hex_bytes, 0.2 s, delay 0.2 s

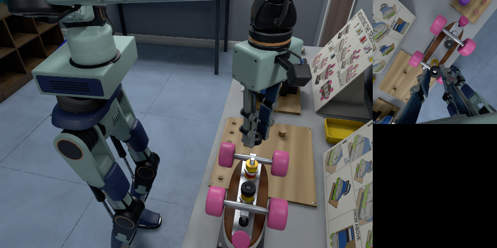R 118 371 426, 0 100 0, -82 0 -57, 26. Base. Camera 684, -3 63 78, 100 4 0

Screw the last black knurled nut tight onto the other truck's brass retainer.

7FF8018A57FD7FC761FFF800800800
